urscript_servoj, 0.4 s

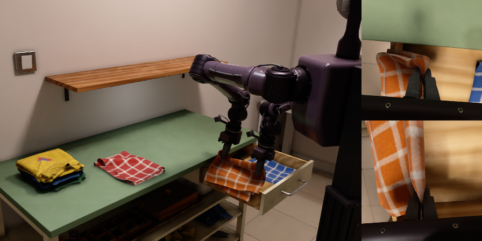R joints 73 -5 -107 91 -70 -22 152, 318 124 782, 8 10 -99, 54 -84 -4, 4. L joints 94 38 -124 102 -62 -15 5, 470 221 802, 15 15 -98, 54 -84 -4, 6. Torso joints 727. Base. Camera -951 829 1492, 91 -25 -33, -25 -97 4
servoj([1.2798, -0.0943, -1.8602, 1.5824, -1.2135, -0.3833, 2.6541]) # right
rq_move(245) # right
servoj([1.6349, 0.6593, -2.1570, 1.7734, -1.0867, -0.2584, 0.0873]) # left
rq_move(242) # left
set_torso([0.727])
set_base([0.000, 0.000, 0.0000])

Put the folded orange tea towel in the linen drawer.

servoj([1.2683, 0.0575, -1.8772, 1.6138, -1.1187, -0.3543, 2.5090]) # right
rq_move(253) # right
servoj([1.5578, 0.4517, -2.1196, 1.5533, -1.1296, -0.1892, 0.1128]) # left
rq_move(238) # left
set_base([0.000, 0.000, -0.0004])
